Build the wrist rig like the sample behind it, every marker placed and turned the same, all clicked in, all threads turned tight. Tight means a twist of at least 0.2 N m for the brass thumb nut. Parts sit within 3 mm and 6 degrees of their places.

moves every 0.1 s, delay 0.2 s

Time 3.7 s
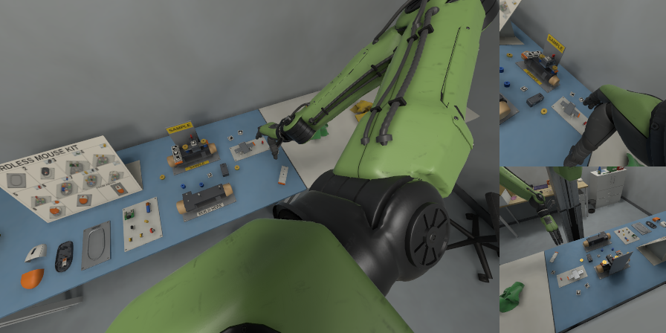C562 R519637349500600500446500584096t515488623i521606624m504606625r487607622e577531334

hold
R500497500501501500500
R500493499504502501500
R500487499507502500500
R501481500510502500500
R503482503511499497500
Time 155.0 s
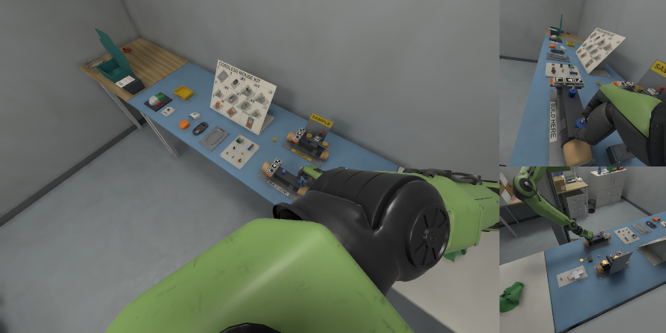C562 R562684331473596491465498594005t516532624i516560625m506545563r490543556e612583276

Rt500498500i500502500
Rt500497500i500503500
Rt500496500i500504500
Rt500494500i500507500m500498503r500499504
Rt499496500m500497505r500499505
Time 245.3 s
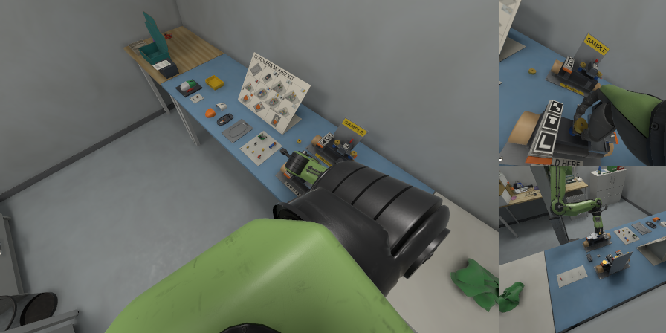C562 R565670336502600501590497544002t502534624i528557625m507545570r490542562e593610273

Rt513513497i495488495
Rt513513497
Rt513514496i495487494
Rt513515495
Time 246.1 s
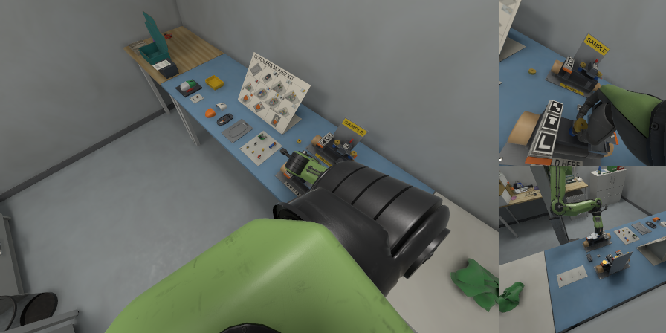C562 R565670336502600501590497544008t508530624i523561625m507545570r490542562e593610273

Rt499496500i501506500
Rt498497500i502503500
Rt496500500i505500500
Rt493503500i507497500
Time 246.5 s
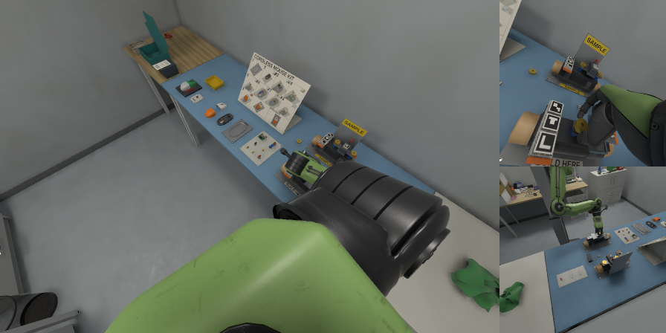C562 R565670336502600501590497544014t507527624i524567625m507545570r490542562e593610273

Rt493505500i507495500
Rt497506500i503494500
Rt504510499i497490498
Rt511515498i492485496
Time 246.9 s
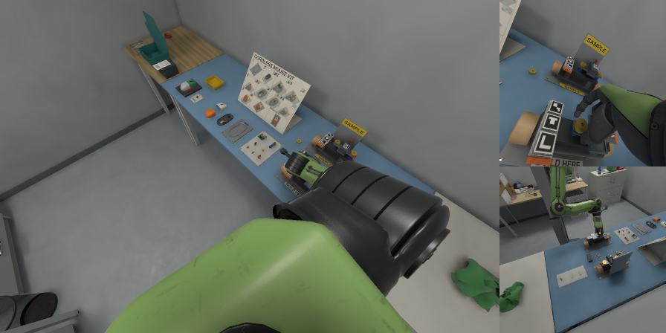C562 R565670336502600501590497544007t499531624i532562626m507545570r490542562e593610273

Rt513517497i491484494
Rt515512499i494488496
Ri495489495
hold
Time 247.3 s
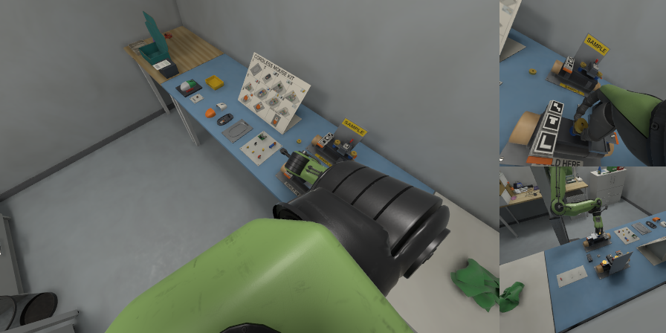C562 R565670336502600501590497544002t502534624i527557625m507545570r490542562e593610273

Rt513512498
hold
Ri494488495
hold
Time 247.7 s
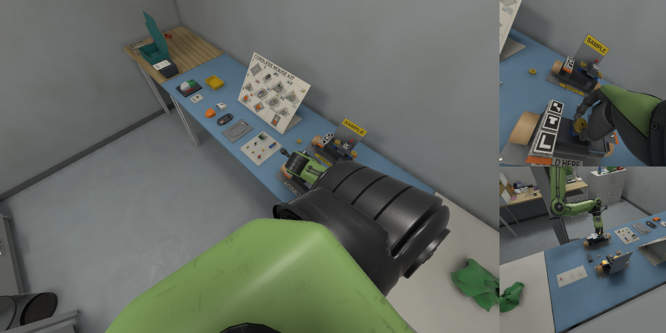C562 R565670336502600501590497544003t504533625i528558625m507545570r490542562e593610273

Rt513513497
Ri496488495
Rt508514497i497488496
Rt500506499i500497499
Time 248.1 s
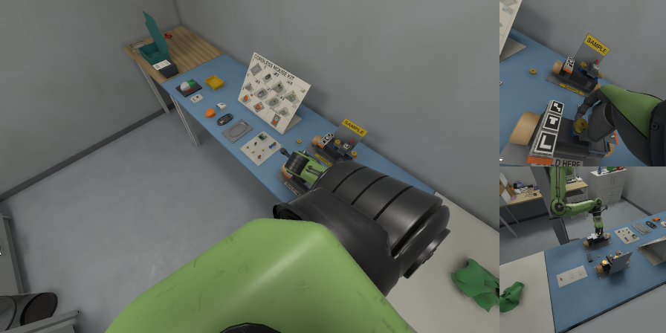C562 R565670336502600501590497544005t504532625i526559625m507545570r490542562e593610273

Rt495499499i504504500
Rt496498499i502505500
Rt502495499i498507500
Rt509494500i491507500
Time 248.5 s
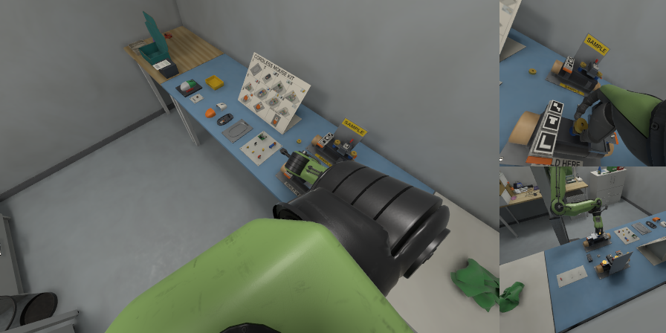C562 R565670335502600501590497544007t501531624i530562625m507545570r490542562e593610273

Rt513494500i487505500
Rt499500500i501500500
Rt500500501i499500500m500499502r500500501
Rt505499500i495501500m499499504r500499504
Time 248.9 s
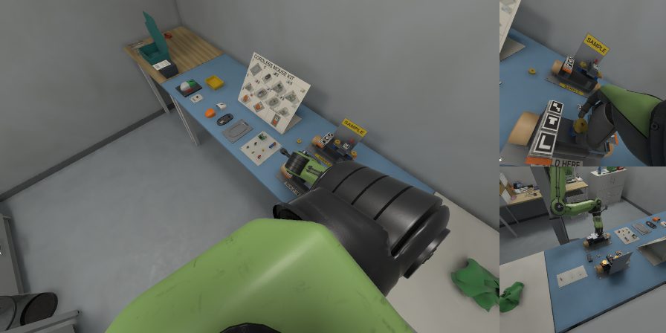C562 R565670336502600501590497544016t510525624i520568625m507545570r490542562e593610273

Rt508498500m499499504
Rt505507500i495498500
Rt502505500i499496500
Rt501505500i500495500
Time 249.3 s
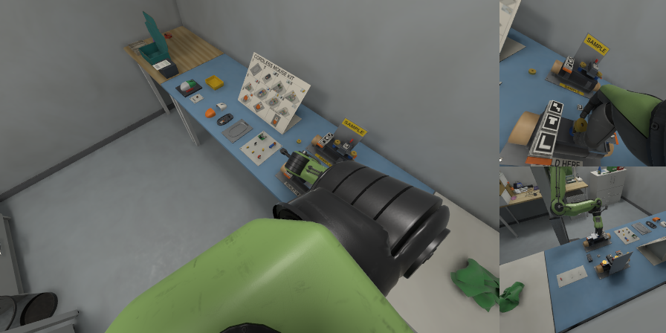C562 R565670336502600501590497544015t515526624i515569625m506543574r490541566e593610273

Rt500499500i500495500
Rt500506499i500495499
Rt501513497i501489497m500500498r500500497
Rt502519494i503484494m500500497
Rt502519494m500500497r500500497
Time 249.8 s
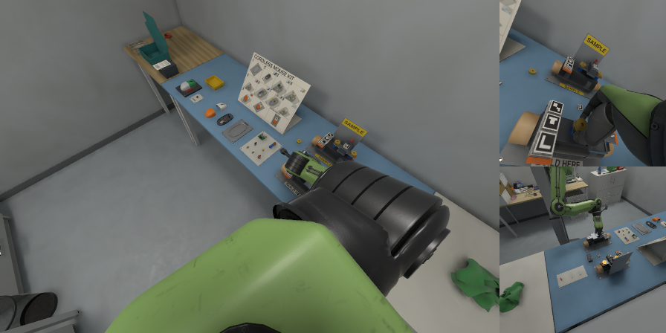C562 R565670336502600501590497544012t515528625i515565626m506543574r490541566e593610273

R500500500t502520494i502483495m500500497r500500497
Rm500500497
Rt502519494m500500497r500500497
Rt502517495i502485495m500500497r500501497
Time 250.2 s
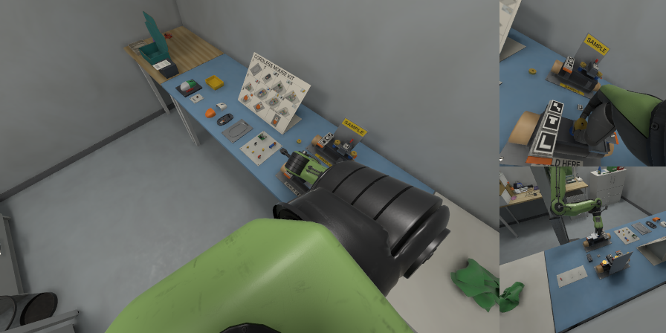C562 R565670336502600501590497544010t515529624i515565625m506544570r490541562e593610273

Rt502512497i502490497m500500497
Rt501510498i501493498m500500497r500501497
Rm500500497r500501498
Rm500501498
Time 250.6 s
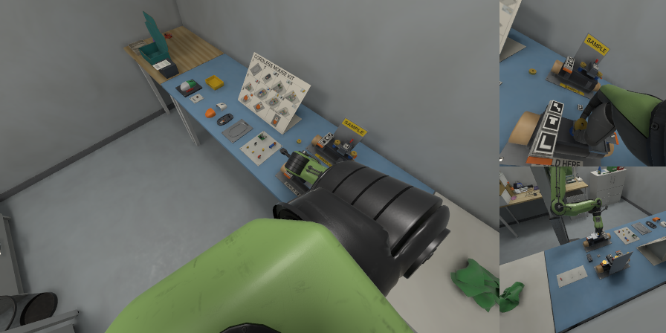C562 R565670336502600501590497544011t515529625i515565625m506544565r490542558e593610273

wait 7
Rt501513497i502488497m500500501r500500501
Rt500498500i500502500m500500502r500499502
Rt499495500i501505500m500500503
Rt494496500i505504500m500500503r500499502
Rt488501500i511499500r500500502
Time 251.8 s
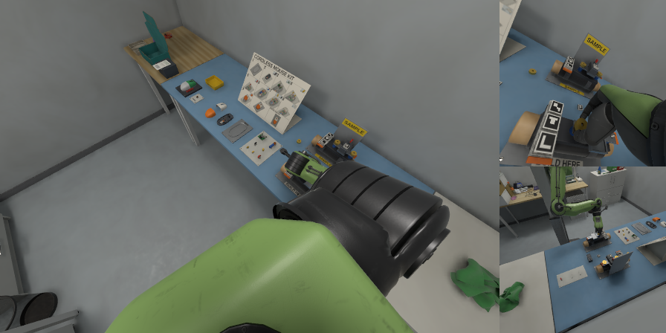C562 R565670336502600501590497544013t514527625i515567625m506544565r490542558e593610273

Rt485506500i514494500m500500502r500500502
Rt489508500i511492500r500500502
Rt498510500i503491499
Rt509514499i495487497m500500501r500500501
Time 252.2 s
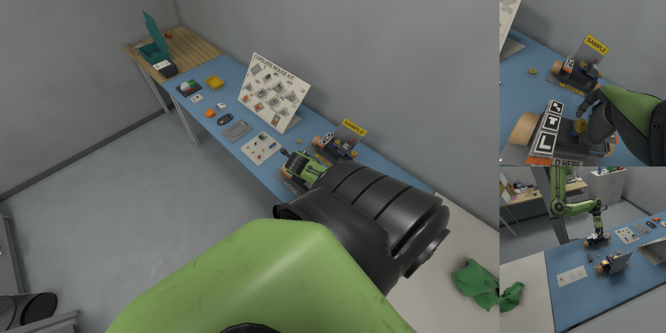C562 R565670336502600501590497544010t499529625i531564626m506544568r490541561e593610273

Rt513517498i491483495
Rt516511499i494489496m500500501r500500501
Ri494489496
Rt516511498i494489495m500500501
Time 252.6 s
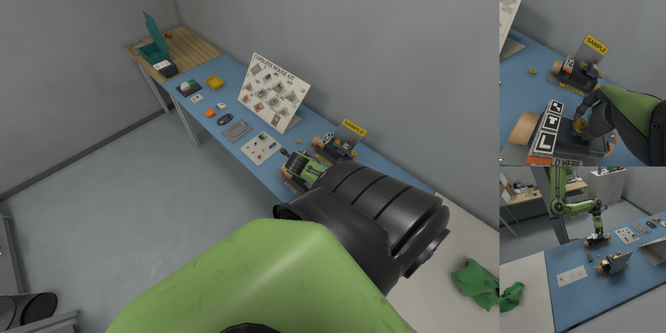C562 R565670336502600501590497544001t501535625i528557625m506544569r490541562e593610273

Rt515513497i493489495
Rt515514496i493488494
Rt515515495
Rt515517495i495486494
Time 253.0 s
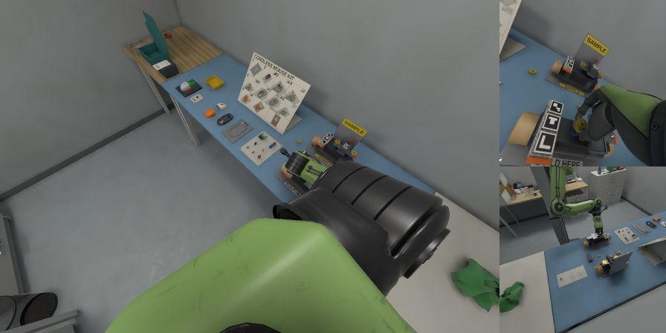C562 R565670336502600501590497544006t504531625i523561626m506544570r490541562e593610273

Rt515518494
hold
Rt507499500i497503500
Rt506496500i498506500r500500501
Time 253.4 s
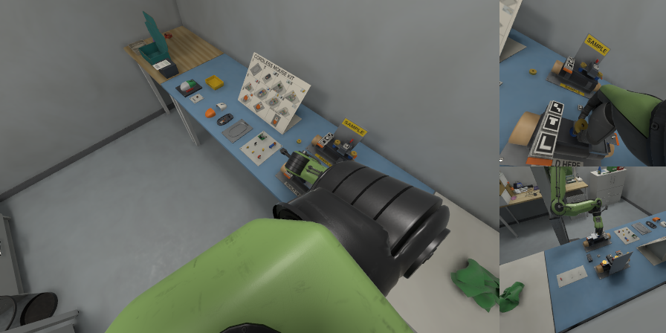C562 R565670336502600501590497544009t508529625i518562625m506544570r490541562e593610272

Rt506495500i498507500
Rt500498500i503504500
Rt492501500i509500500
Rt486505500i513495500
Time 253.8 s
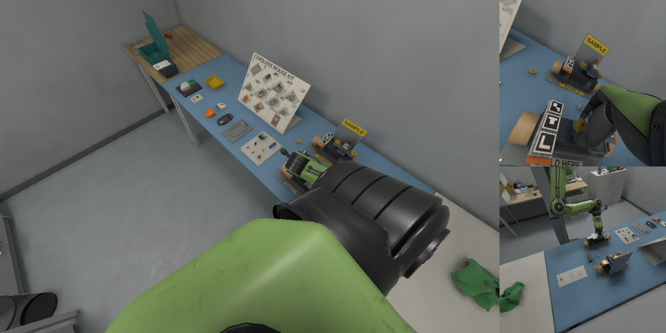C562 R565670336502600501590497544017t513525625i516569625m506544570r490541563e593610273

Rt487508500i513493500
Rt494509500i506492500
Rt505513500i498488498
Rt512516498i491484495
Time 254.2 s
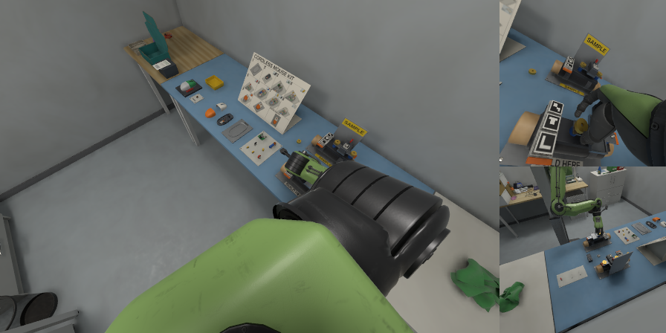C562 R565670336502600501590497544007t498531625i532563626m506544570r490541563e593610273

Rt514517497i492484494
Rt515511499i494489496
hold
Ri494489496
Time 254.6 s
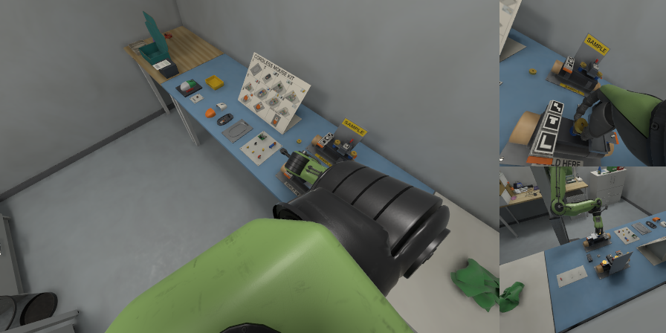C562 R565670336502600501590497544001t501535625i528557625m506544570r490541563e593610273

Rt514512498i494489495
hold
Rt515513497
Ri495488495
hold
Rt514514497
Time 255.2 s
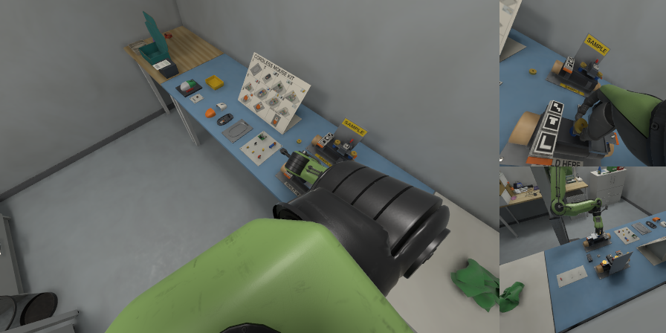C562 R565670336502600501590497544004t503533625i526559625m506544570r490541563e593610273

Rt500498500i501504500
Rt499495500i503506500
Rt498496500
Rt497499500i504502500
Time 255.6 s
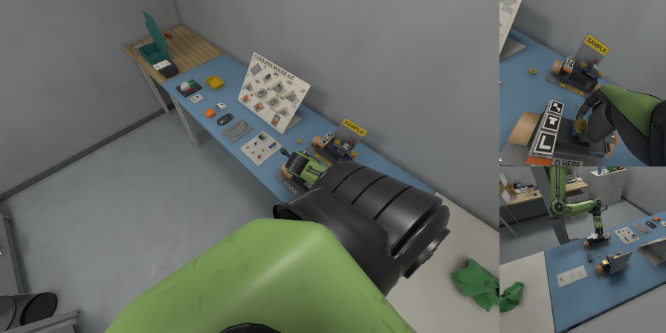C562 R565670336502600501590497544009t503530625i525563625m506544570r490541563e593610273

Rt496502500i505498500
Rt495504500i505496500
Rt497505500i502496500
Rt503509500i497492499
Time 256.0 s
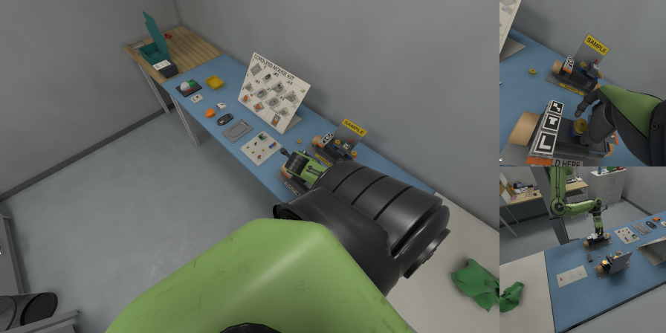C562 R565670336502600501590497544010t499529625i530564625m506544570r490541563e593610273

Rt511514499i493487496
Rt515517498i492484495
Rt516511499i494489496
Ri494489496
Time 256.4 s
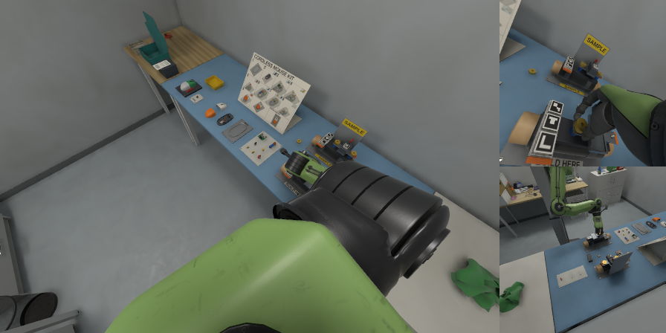C562 R565670336502600501590497544001t500535625i529557625m506544570r490541563e593610273

hold
Rt514511499
Ri495489496
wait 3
Rt513512498
Rt509515497i495488495
Rt502507499i499496498
Rt496499500i503504500
Rt497497500i503505500
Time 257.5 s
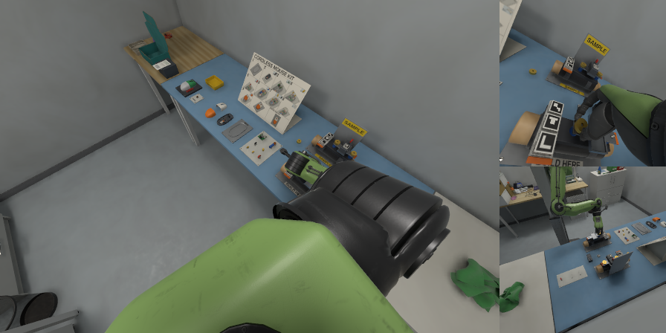C562 R565670336502600501590497544003t502533625i527559625m506544570r490541563e593610273

Rt502495500i499508501
Rt508493499i492508500
Rt513493500i488506500
Rt501500500i499500500
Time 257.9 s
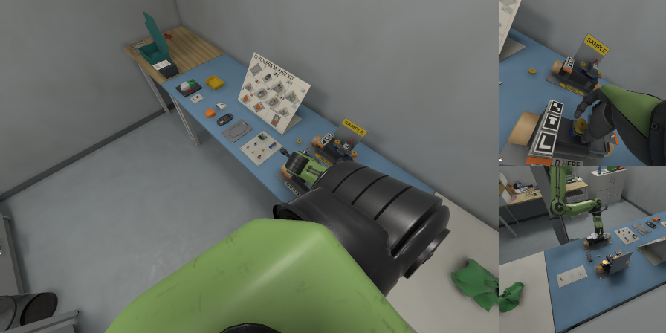C562 R565670336502600501590497544010t501530625i528565626m506544570r490541563e593610273

Rt500501500i500500501m500500501
Rt506498499i496501500m500499504r500499502
Rm500499504r500499503
hold
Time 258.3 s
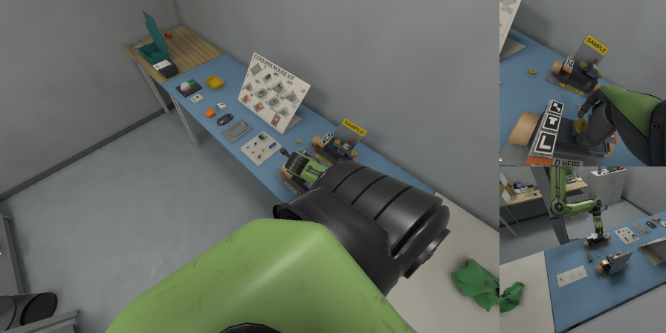C562 R565670336502600501590497544014t507527625i523568626m506544570r490541563e593610273

Rt502506500i498495500
Rt500505500i498495500
Rt500505500i499495500
Rt500501499
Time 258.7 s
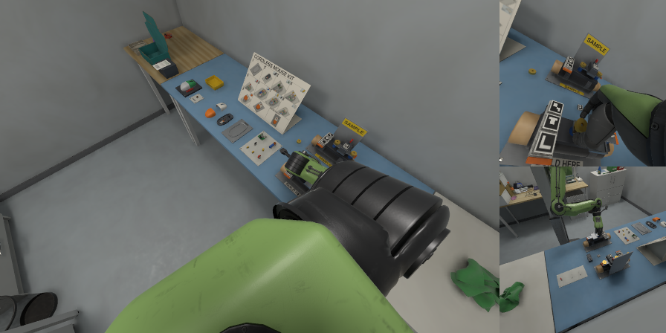C562 R565670336502600501590497544016t515525624i516569626m506543574r490540566e593610273

Rt501506499i501493498m500500499r500500499
Rt501511497i502488496m500500497r500500497
Rt501513497i502486496
Rt501513496m500500497r500500497
Rm500500497r500500497
Rm500500497
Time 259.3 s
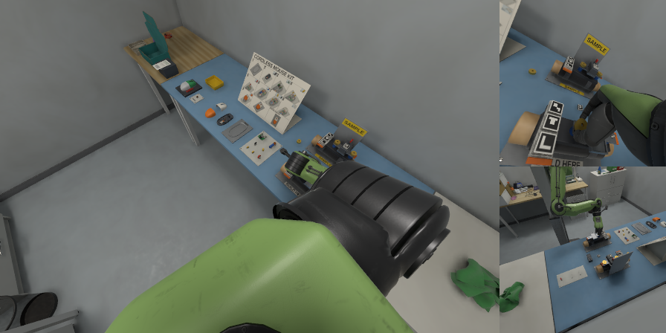C562 R565670336502600501590497544010t515529624i516565625m506544571r490540563e593610273

Rm500500497r500500497
hold
Rm500500497r500501497
hold
Rm500500497r500501498
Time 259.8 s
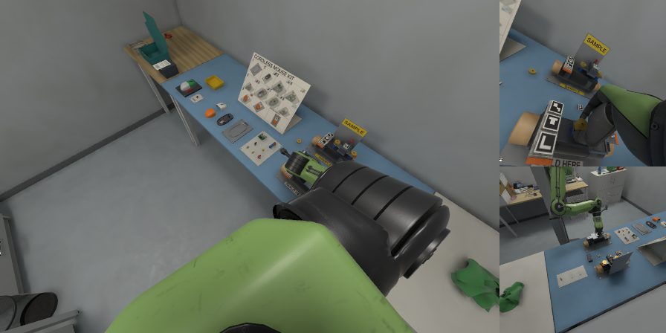C562 R565670336502600501590497544010t515529624i516565626m507544567r490540559e593610273

hold
hold
Rm500501499r500501499
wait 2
Rt501514496m500500501r500500501
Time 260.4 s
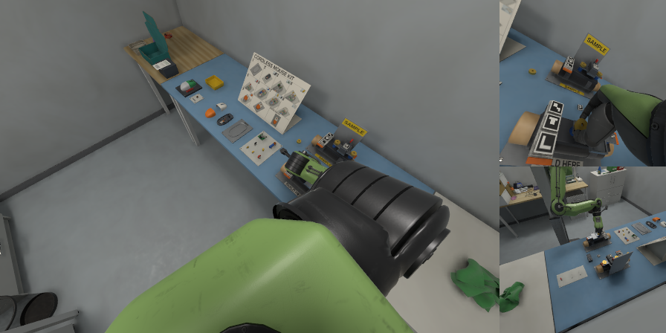C562 R565670336502600501590497544011t515529624i516565626m507544563r490542556e593610273

Rt500499500i500501500m500499502r500499502
Rt499495500i501505500m500499503r500499503
Rt495496500i505504500m500500503
Rt489500500i511500500r500500502
Rt486506500i514495500m500500502r500500502
Rt487508500i511493500m500500502
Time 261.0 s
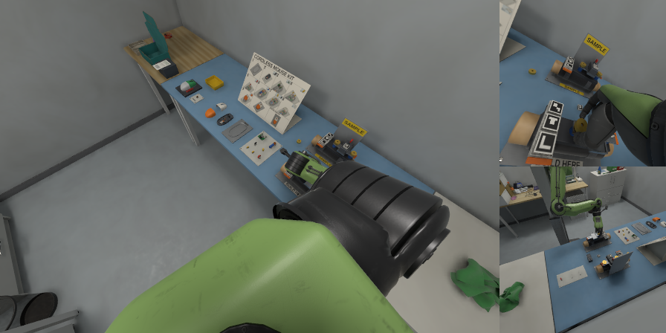C562 R565670336502600501590497544016t512525624i519569626m507544566r490542559e593610273

Rt497510500i503491499
Rt507513499i495486497m500500501r500499501
Rt513516497i491483494m500500501
Rt516512498i493488496
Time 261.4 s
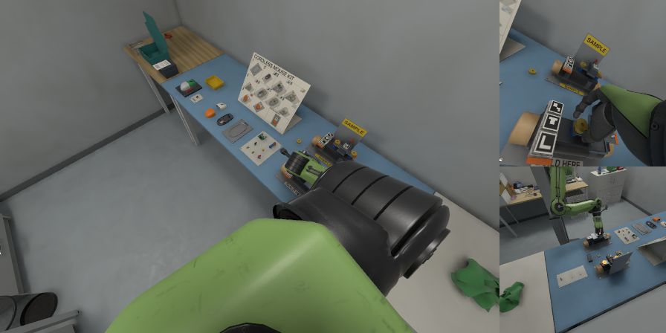C562 R565670336502600501590497544003t499533624i531560625m507544568r490542561e593610273

Rr500500501
Ri494489495m500500501
Rt515513497i494488495
Rt515514495i493488494
Rt516515495i493487494
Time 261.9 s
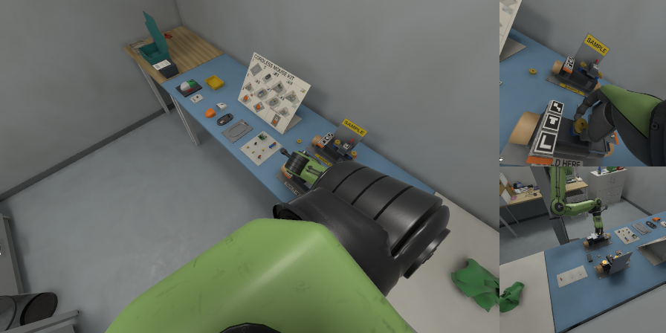C562 R565670336502600501590498544003t503533624i527558625m507544570r490541562e593610273

Rt516516494i493487494
hold
Ri497485494
Rt509498500i496503500
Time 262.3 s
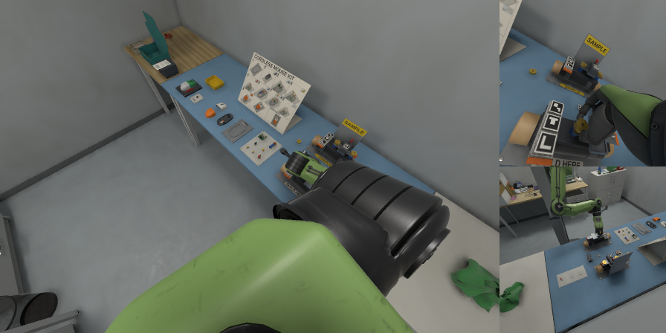C562 R565670336502600501590497544006t505531624i521561625m507544570r490541562e593610272

Rt509495500i497506500
Rt508495500i498507500
Rt501497500i502504500
Rt493500500i509500500
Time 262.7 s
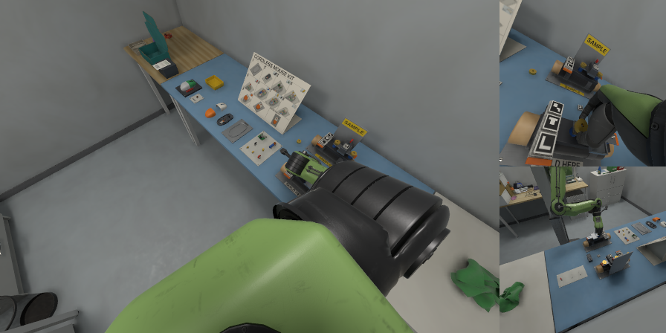C562 R565670336503600501590497544013t511527624i516565625m507544570r490541562e593610273

Rt487505500i513496500
Rt487508500i513493500
Rt493509500i506492500
Rt503511500i498489498
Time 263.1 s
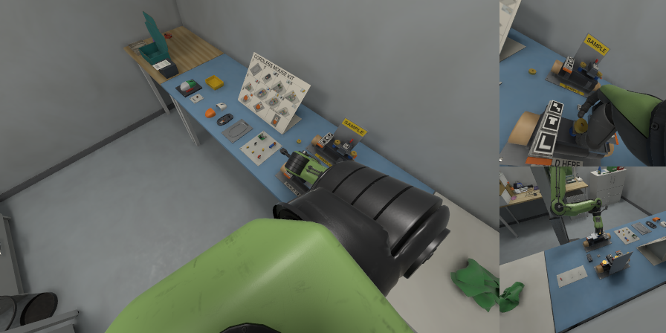C562 R565670336502600501590497544015t506526624i525567626m507544570r490541562e593610273

Rt511515498i492484495
Rt514517497i492484494
Rt515511498i494489496
Ri494489496
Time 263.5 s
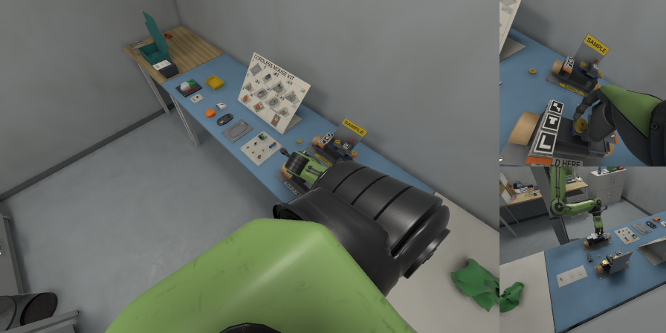C562 R565670336502600501590497544001t501534624i529557625m507544570r490541562e593610273

hold
Rt514512497i494488495
Rt514513497i494488495
hold
Rt514514496i494488494
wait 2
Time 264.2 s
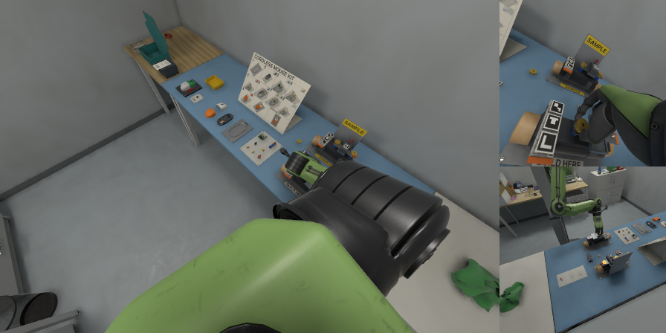C562 R565670336502600501590498544004t504532624i526558625m507544570r490541562e593610273

Rt502498500i500505501
Rt501495500i502507501
Rt500496500
Rt497499500i504502500
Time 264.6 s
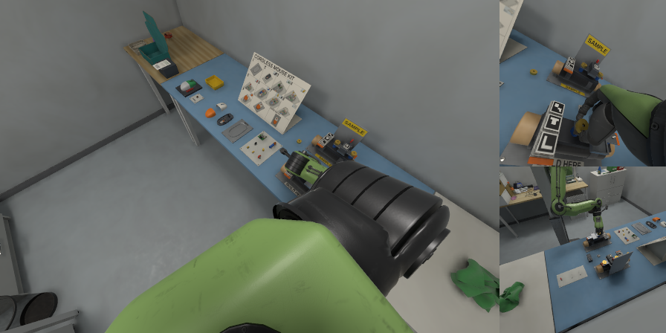C562 R564670336502600501590498544007t505531624i524560625m507544570r490541562e593610272

Rt494503500i505498500
Rt494505500i506496500
Rt496506500i504495500
Rt503508500i499492499
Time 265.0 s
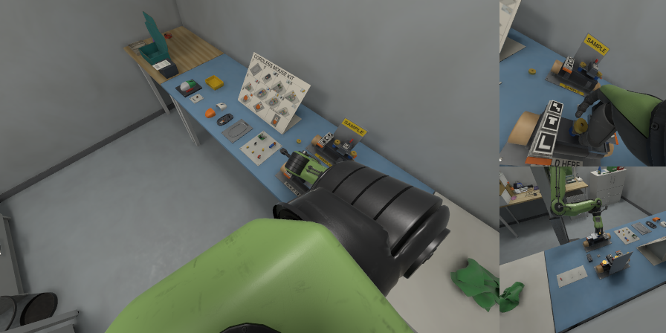C562 R565670336502600501590497544010t501529624i529564626m507544570r490541562e593610273

Rt510513499i493487496
Rt514516497i491484494
Rt516511499i493488496
Ri494489496
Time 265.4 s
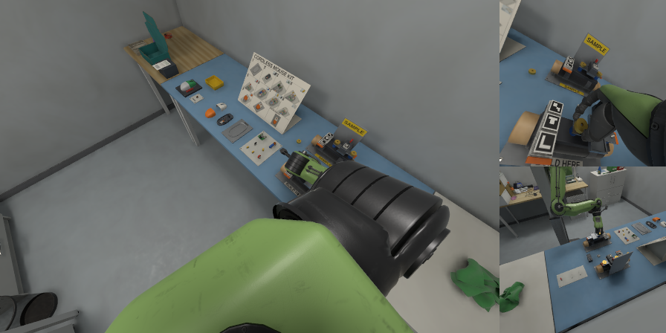C562 R565670336502600501590497544001t500534624i530557625m507544570r490541562e593610273

Rt514511498
Ri494489495
hold
Rt513513497
hold
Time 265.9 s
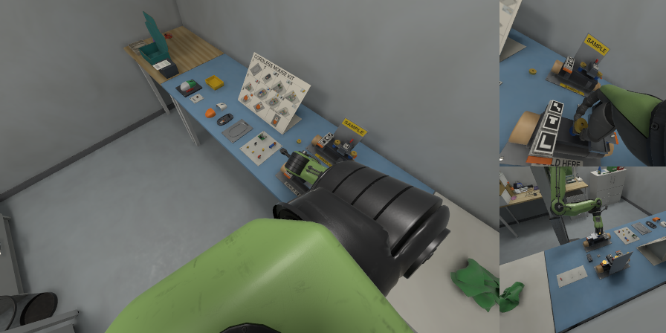C562 R564670336502600501590498544002t504533624i528557625m507544570r490541562e593610273

Ri495489495
hold
Rt509515496i495488495
Rt504507498i499496498
Rt499499500i503505500
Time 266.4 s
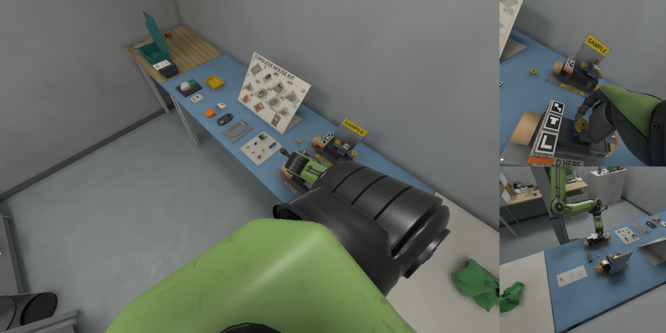C562 R564670336502600501590498544004t503532624i525558625m507544570r490541562e593610272

Rt499496500i504507500
Rt502495500i500508501
Rt507494500i494506501
Rt511495500i489505500
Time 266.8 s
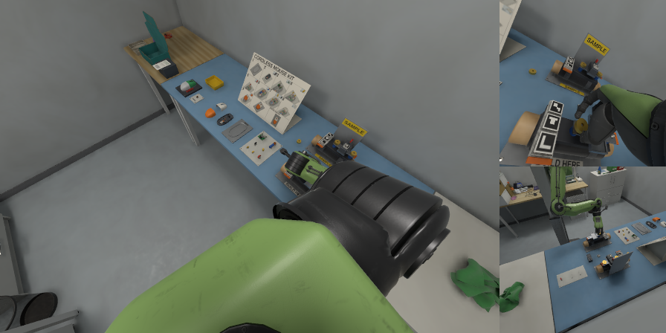C562 R565670336502600501590497544009t502530624i528564625m507544570r490541562e593610273

Rt511497500i490503500
Rt499501500i501500500m500500501
Rt502500501i497500500m500500504r500499503
Rr500499504
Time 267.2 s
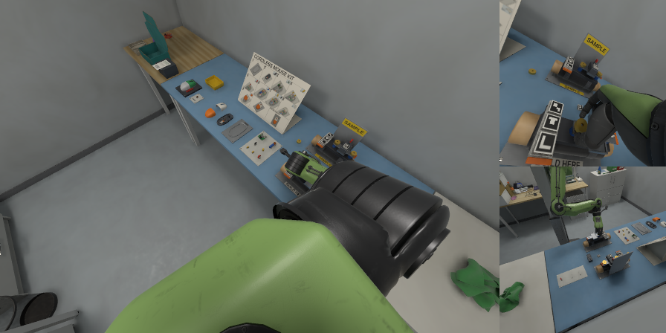C562 R565670336502600501590497544017t514524624i517570626m507544570r490541562e593610273

Rt504498500i497502500r500500503
R499500501500501500500i499501500
Ri499501500
R499500501500501500500t500499500
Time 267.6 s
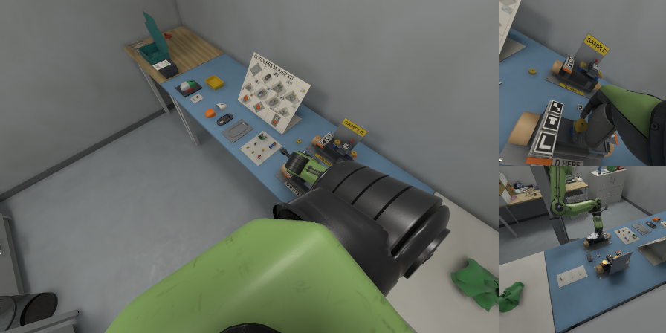C562 R565670336502600501590497544018t515524625i516570626m507544574r490540566e593610273

R500500500
hold
hold
Rt500505500i500495500
hold
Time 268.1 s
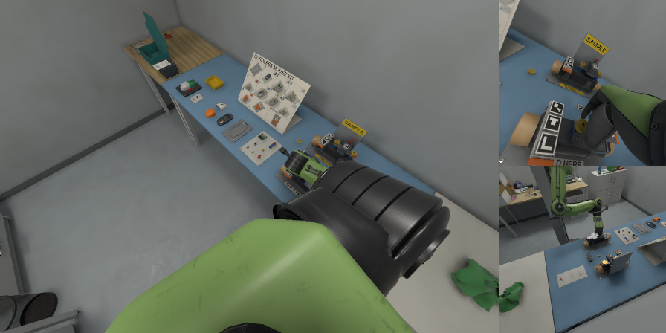C562 R564670336502600501590497543019t515523624i515571626m507544574r490540566e593611273

Rt500505500i500494500
Rt500504500i500494500
Rt500504500i500499500
Rt500504499i501494498
